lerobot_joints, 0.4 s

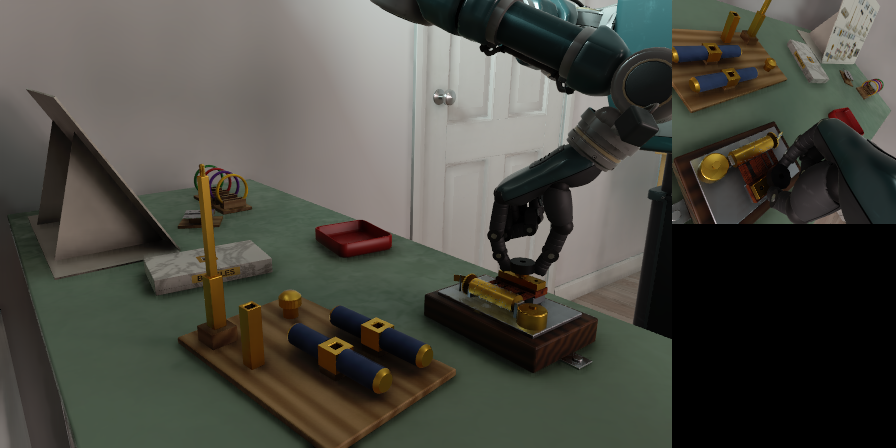R joints 106 8 -112 118 -94 102 -15, 400 7 918, 0 -1 -100, 51 -86 1, 11, tips 15 30 124, 16 66 126, 7 45 63, -10 43 56, -22 42 51. Torso joints 659. Base. Camera 905 354 1143, -55 -79 -29, -82 58 -2
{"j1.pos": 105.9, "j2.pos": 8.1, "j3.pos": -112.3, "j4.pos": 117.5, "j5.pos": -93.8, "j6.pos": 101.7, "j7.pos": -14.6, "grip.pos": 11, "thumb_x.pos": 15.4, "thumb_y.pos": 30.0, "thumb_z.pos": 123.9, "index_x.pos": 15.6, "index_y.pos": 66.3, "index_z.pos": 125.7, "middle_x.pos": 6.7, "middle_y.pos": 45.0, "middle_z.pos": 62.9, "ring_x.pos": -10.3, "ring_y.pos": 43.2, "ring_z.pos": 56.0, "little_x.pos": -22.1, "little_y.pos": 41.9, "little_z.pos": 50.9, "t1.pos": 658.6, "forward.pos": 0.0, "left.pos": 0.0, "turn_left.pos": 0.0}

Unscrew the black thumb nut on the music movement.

{"j1.pos": 111.4, "j2.pos": 19.3, "j3.pos": -119.3, "j4.pos": 134.2, "j5.pos": -122.5, "j6.pos": 81.6, "j7.pos": -51.1, "grip.pos": 0, "thumb_x.pos": 15.3, "thumb_y.pos": 47.0, "thumb_z.pos": 118.3, "index_x.pos": 18.4, "index_y.pos": 46.4, "index_z.pos": 119.5, "middle_x.pos": 6.7, "middle_y.pos": 45.0, "middle_z.pos": 62.9, "ring_x.pos": -10.7, "ring_y.pos": 42.7, "ring_z.pos": 55.5, "little_x.pos": -21.7, "little_y.pos": 41.9, "little_z.pos": 50.9, "t1.pos": 658.7, "forward.pos": 0.0, "left.pos": 0.0, "turn_left.pos": 0.0}
